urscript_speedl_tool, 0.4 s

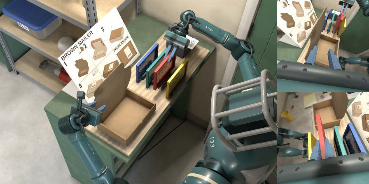R 133 1194 1071, -42 66 -62, -82 1 57, 13. L -159 1127 760, 37 57 74, 90 -1 -44, 32. Base. Camera 1393, 0 81 59, 100 0 0

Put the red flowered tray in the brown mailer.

speedl(in_tool([0.197, -0.002, 0.121, -0.08, 0.00, -0.10]), a=5) # right
rq_move(255) # right
speedl(in_tool([0.000, 0.000, 0.000, 0.00, 0.00, 0.00]), a=5) # left
rq_move(180) # left
set_base([0.000, 0.000, 0.000])
